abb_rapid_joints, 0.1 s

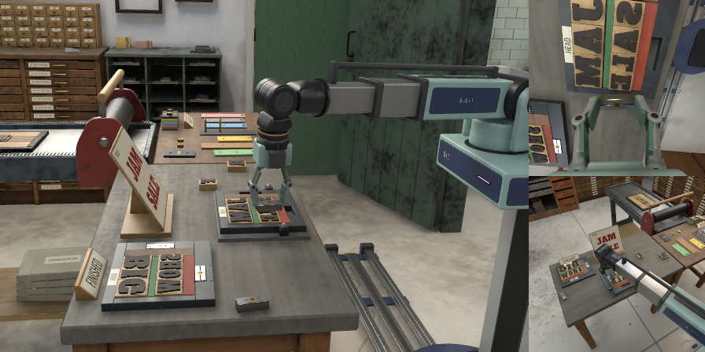R joints -18 93 97 103 -5 -94 101, 679 187 948, 1 -9 -100, -99 -13 0, 55. Torso joints 647. Camera 861 1327 1395, -14 -94 -32, -99 14 3
MoveAbsJ [-18.4,93.3,97.3,102.7,-5.2,-94.1,100.6], vmax, fine, tool0;
g_MoveTo 55.3;
Set_torso [647.4];

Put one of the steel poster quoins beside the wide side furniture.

MoveAbsJ [-12.1,93.3,91.7,97.0,-6.6,-94.3,97.6], vmax, fine, tool0;
g_MoveTo 44.0;
